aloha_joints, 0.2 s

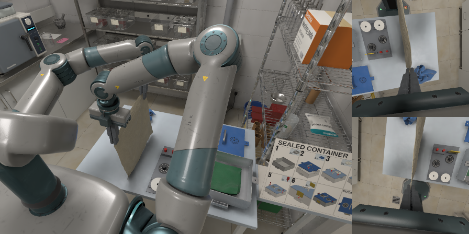R joints 133 8 -106 121 -56 58 99, 375 71 321, 0 10 -99, 2 -99 -10, 2. L joints 104 15 -89 75 98 -103 61, 678 75 319, 0 11 -99, -1 99 11, 2. Torso joints 764. Base. Camera -52 -285 912, 71 19 -68, 27 -96 2
[1.808, 0.266, -1.556, 1.308, 1.715, -1.797, 1.056, 0.02, 2.316, 0.134, -1.844, 2.119, -0.983, 1.010, 1.727, 0.02, 0.764, 0.000, 0.000, 0.000]

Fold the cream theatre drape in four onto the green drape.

[1.819, 0.286, -1.631, 1.336, 1.720, -1.769, 1.050, 0.02, 2.286, 0.111, -1.866, 2.131, -1.045, 0.925, 1.771, 0.02, 0.764, 0.000, 0.000, 0.000]
